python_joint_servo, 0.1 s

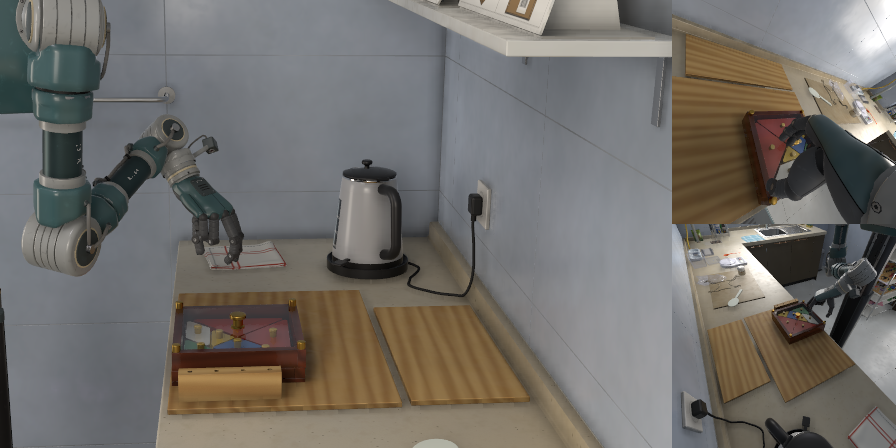R joints -6 -2 -48 116 -48 -115 86, 325 -1 169, 2 1 -100, 53 -85 1, 60, tips 15 9 124, 24 84 125, 6 84 125, -10 40 66, -21 39 59. Torso joints 892. Base. Camera -150 -1790 744, 35 90 -27, 93 -36 2
arm.servo_j([-0.097, -0.043, -0.836, 2.017, -0.831, -2.014, 1.504])
arm.gripper.move(0.060)
arm.move_thumb(0.015, 0.009, 0.124)
arm.move_index(0.024, 0.084, 0.125)
arm.move_middle(0.006, 0.084, 0.125)
arm.move_ring(-0.010, 0.040, 0.066)
arm.move_little(-0.021, 0.039, 0.059)
torso.move(0.892)
base.move(0.000, 0.000, 0.000)

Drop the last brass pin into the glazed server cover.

arm.servo_j([-0.093, -0.050, -0.828, 2.015, -0.836, -2.012, 1.493])
arm.move_thumb(0.015, 0.010, 0.124)
arm.move_little(-0.022, 0.039, 0.059)
